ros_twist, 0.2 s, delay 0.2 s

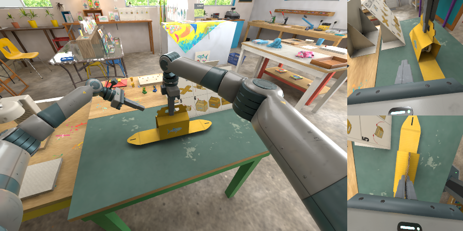R 686 126 165, 0 0 -100, -89 -45 0, 3. L 728 305 138, 32 -72 -62, -91 -41 0, 0. Base. Head 10 40. Camera 141 18 616, 75 13 -65, 17 -99 0

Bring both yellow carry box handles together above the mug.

right_twist: {linear: {x: -0.076, y: -0.056, z: 0.003}, angular: {x: 0.00, y: -0.01, z: 0.67}}
right_gripper: {position: 0.001}
left_twist: {linear: {x: -0.044, y: -0.160, z: -0.019}, angular: {x: 0.08, y: -0.02, z: -0.19}}
left_gripper: {position: 0.000}
cmd_vel: {linear: {x: 0.000, y: 0.000}, angular: {z: 0.00}}
head: {pan: 0.00, tilt: 0.00}
